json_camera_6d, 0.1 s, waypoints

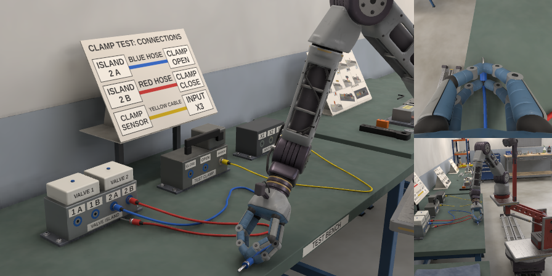R 96 252 1161, -41 85 -34, -83 -18 53, 0, tips 18 -4 145, 18 5 145, -18 10 146, -18 -9 146. Base. Camera 620, 1 -95 -31
{"arm": {"position": [0.096, 0.252, 1.161], "rotation": [-0.392, -0.494, -0.776, -0.826, -0.184, 0.534], "gripper": 0.000, "thumb": [0.018, -0.004, 0.145], "index": [0.018, 0.005, 0.145], "middle": [-0.018, 0.010, 0.146], "ring": [-0.018, -0.009, 0.146]}, "base": [0.000, 0.000, 0.000]}

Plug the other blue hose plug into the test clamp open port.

{"arm": {"position": [0.094, 0.208, 1.168], "rotation": [-0.484, -0.516, -0.707, -0.721, -0.222, 0.656], "gripper": 0.000, "thumb": [0.018, 0.028, 0.121], "index": [0.018, -0.039, 0.107], "middle": [-0.018, -0.037, 0.107], "ring": [-0.018, 0.037, 0.107]}, "base": [0.000, 0.000, -0.001]}
